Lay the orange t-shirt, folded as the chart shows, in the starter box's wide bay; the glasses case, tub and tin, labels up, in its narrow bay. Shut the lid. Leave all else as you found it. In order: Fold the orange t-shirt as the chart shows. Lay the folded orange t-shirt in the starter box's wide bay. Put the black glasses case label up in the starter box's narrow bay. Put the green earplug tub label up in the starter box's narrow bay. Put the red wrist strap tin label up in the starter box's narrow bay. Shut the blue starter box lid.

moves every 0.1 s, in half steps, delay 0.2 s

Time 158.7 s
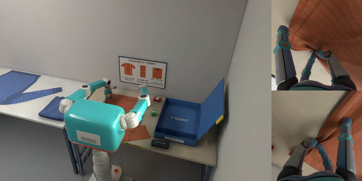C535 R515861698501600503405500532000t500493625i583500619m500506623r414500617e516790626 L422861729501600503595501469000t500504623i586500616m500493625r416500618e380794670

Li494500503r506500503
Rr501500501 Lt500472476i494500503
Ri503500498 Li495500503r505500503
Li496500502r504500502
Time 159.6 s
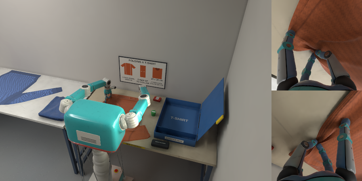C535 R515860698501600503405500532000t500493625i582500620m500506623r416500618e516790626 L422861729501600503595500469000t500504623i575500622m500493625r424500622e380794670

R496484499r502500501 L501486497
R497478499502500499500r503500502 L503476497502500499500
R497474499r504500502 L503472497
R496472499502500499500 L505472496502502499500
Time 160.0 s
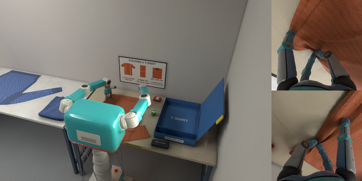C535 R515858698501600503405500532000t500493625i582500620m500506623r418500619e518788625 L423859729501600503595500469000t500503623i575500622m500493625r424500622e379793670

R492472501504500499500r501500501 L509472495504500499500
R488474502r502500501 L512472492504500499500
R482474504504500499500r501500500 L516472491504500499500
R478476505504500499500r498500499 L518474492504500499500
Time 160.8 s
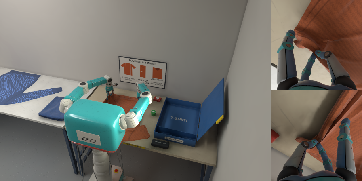C535 R509849700503600508405501532000t500493625i582500619m500506623r422500621e520782625 L429849727502600509595501468000t500503623i575500622m500493625r424500622e377788672

R477486505504500499500r503500501 L526486489
R475490506504498499500 L525488488504500499500
R475494506504500499500 L525492488
R473498507 L526496489504500499500
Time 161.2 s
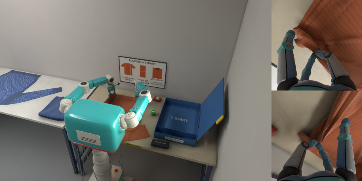C535 R503846702504599511405500531000t500493624i582500619m500506623r424500621e518780626 L435846725503599511595501468000t500503623i575500622m500493625r424500622e379786671

R473500507502500499500 L526500489
R473502509504500499500 L528502489504502499500
R475504508 L528504489
R475506506502500499500 L526506489501500497500
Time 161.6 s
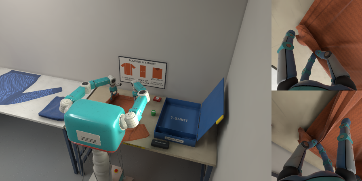C535 R498847704504599513405500532000t500493624i582500619m500506623r425500622e514781628 L441847723504599513595501468000t500503623i575500622m500493625r424500622e383787670

R477508505502500499500 L524508490501500497500
R478510505 L522510491502500499500
R480512504502500499500 L520512491
R482514504 L518514492502500499500
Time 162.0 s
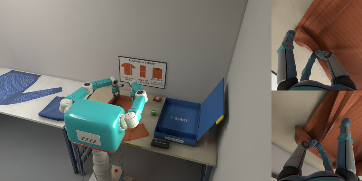C535 R492849705505599514405500532000t500493624i582500619m500506623r425500622e509782629 L446849721505599514595500468000t500503623i575500622m500493625r424500622e388788668

R486514502502500499500 L513514494
R490510501 L509510495502500499500
R494506502 L508506498
R496502501
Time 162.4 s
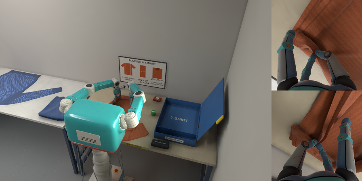C535 R489852706505599515405500532000t500493624i583500619m500506623r425500622e506785630 L449852720505599515595500468000t500503623i575500622m500493625r424500622e391790666

L501500497
hold
hold
hold
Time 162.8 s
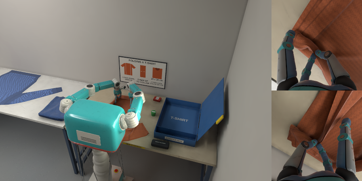C535 R489853707505599515405500532000t500493624i583500619m500506623r425500622e505786630 L450853720505599515595500468000t500503623i575500622m500493625r424500622e392790665

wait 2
R493502498502500499500 L503502495
R489508499 L508506493502500499500
R487510500502500499500 L510510492504500499500
R489508499504500499500 L508510493
R493504498
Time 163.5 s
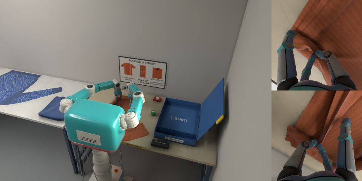C535 R487855707505599516405500532000t500493624i583500619m500506623r425500622e504787630 L452855719506598517595500468000t500503623i575500622m500493625r424500622e393791665

hold
hold
R494498500501500502500t500531474i503500498m500464464 L503498497t500473477m500541459
R492498501501500504500t500523482i504500497m500472476r494500498 L509498495499500496500t500481485i506500497m500533472r495500497
R490496501501500504500t500505493i509500493m500492492r489500494 L511496494t500498495i514500492m500511490r487500493
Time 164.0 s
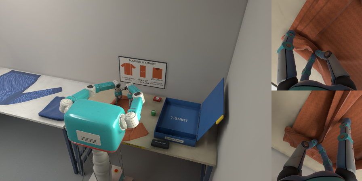C535 R486856707506598517405500532000t500493624i583500619m500506623r425500622e504787630 L452856718506598517595500468000t500503623i575500622m500493625r424500622e394792664

R490496501501498504500t500492498i508500494m500508499r485500491 L509496495499500496500t500512500i514500492m500493498r485500491
R490498501501498504500t500490499i513500489m500511500r486500490 L509496495499500496500t500513501i511500493m500490499
R492498501501500504500t500490501i511500491m500513502 L507496496499500496500t500514502i510500493m500488500r490500493
R490496501501500504500t500495501m500507502r493500494 L507496496501500496500t500506501i508500494m500493501r493500494
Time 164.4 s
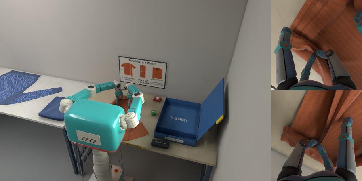C535 R484856708503598518405497531005t500490622i587500616m500508621r413500615e503787630 L455856718508598516595497468005t500509622i587500615m500491622r412500615e395792664

R490496501501500504500m500502501r496500497 L507498496501500496500t500501500m500498500
R490498501501500504500t500501500i502500498 L507498496499500496500t500498500
R492498502501500504500 L509498495499500496500
L505496496
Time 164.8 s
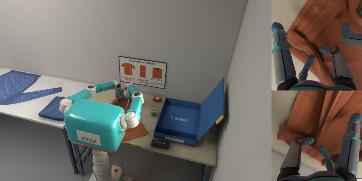C535 R482856708500598519405494531022t500482623i596500609m500517623r404500608e502788630 L456856717511598516595494468022t500518623i596500609m500483623r405500609e395792664

R497496499i502500498 L501496497499500498500
hold
hold
R499488498t500496500m500504500 L499490498t500505500m500496500
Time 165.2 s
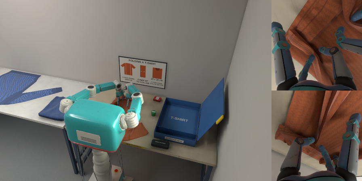C535 R481856709498598519405492531020t500483623i595500610m500517623r404500609e502788630 L458856717513598515595492468020t500517623i596500609m500483623r404500608e395792664

R499480498t500494500m500506500 L499480498t500507500m500494500
R499468498i502500498 L499468498
R499460496t500497500m500505500 L499460496t500504500
R500456494m500505500 L494456496499500503500t500503500
